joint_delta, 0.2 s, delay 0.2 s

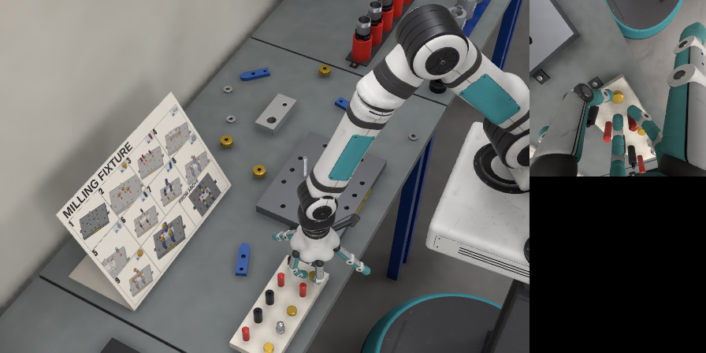R joints -38 33 125 0 22 -51, 387 258 59, 0 0 -100, 1 100 0, 32, tips 0 -24 146, 111 -36 131, 14 20 147, -14 20 147, -111 -36 131. Torso joints 772. Base. Camera 43 1153 1497, 30 -58 -76, -90 -43 -2

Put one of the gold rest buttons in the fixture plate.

R500507499500495500501t500500500i502499498m500500500r500500500l498499498
